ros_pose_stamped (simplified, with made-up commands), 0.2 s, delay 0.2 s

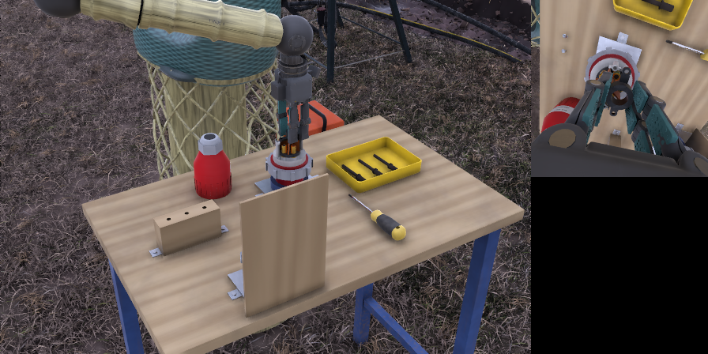R 629 -166 172, 0 1 -100, 100 -8 0, 31. Base. Camera 1723 -943 913, -71 45 -54, 55 84 -2
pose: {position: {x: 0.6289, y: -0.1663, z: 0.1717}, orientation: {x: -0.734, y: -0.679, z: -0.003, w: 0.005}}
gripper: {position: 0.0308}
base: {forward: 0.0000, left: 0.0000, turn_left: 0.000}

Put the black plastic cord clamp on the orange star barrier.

pose: {position: {x: 0.6142, y: -0.1676, z: 0.1660}, orientation: {x: -0.734, y: -0.679, z: -0.003, w: 0.005}}
gripper: {position: 0.0270}
base: {forward: 0.0001, left: 0.0000, turn_left: 0.000}
